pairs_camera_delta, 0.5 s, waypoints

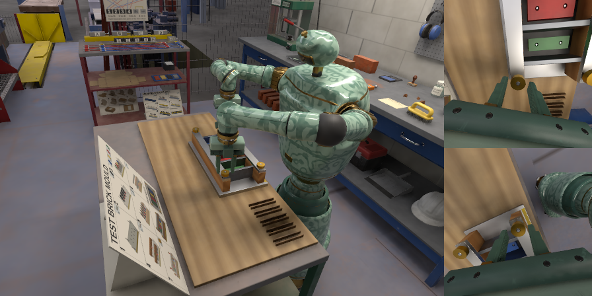R 17 -121 1268, -5 84 54, 98 -7 19, 39. L 12 74 973, -5 84 54, 99 -1 11, 39. Base. Camera 1564, 5 -84 -54

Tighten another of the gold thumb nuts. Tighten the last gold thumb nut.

R: position x=-12 y=-87 z=+14 rotation rx=+0.0 ry=+0.6 rz=-0.1 grip=+40 | L: position x=+39 y=-32 z=-64 rotation rx=+0.2 ry=+0.1 rz=-0.2 grip=+40 | base forward=+0 left=+0 turn_left=+0.0
